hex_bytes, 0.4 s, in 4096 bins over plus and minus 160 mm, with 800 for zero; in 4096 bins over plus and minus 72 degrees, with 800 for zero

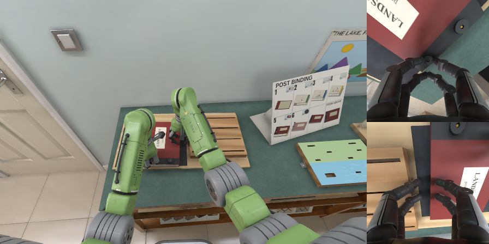R -9 680 455, -5 100 0, -100 -5 0, 28, tips 18 -22 147, 18 22 146, -18 22 147, -18 -22 146. L -149 678 337, -5 100 -5, 64 0 -77, 14, tips 19 15 146, 18 -15 145, -18 -5 146, -18 4 146. Base. Camera 730, 0 77 63, 100 0 0

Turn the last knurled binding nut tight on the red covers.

8037F6850800800800C558008008008008008008008008008008008007FB7EA7F38097FF8ACFFF800800800800800800800800800800800800800800800
